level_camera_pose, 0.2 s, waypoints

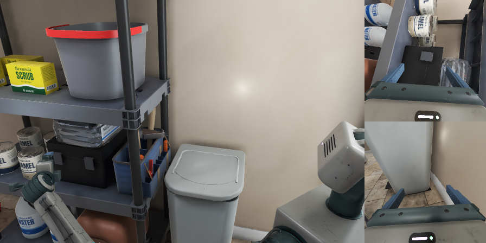R 492 1039 950, -86 27 44, 45 -4 89, 110. L -496 593 850, -26 29 92, -3 -96 29, 110. Camera 1297, 0 42 91, 100 0 0
R623760487414527544545496589110 L376648463474529592497404529110

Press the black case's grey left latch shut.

L376648462474528592498404529110
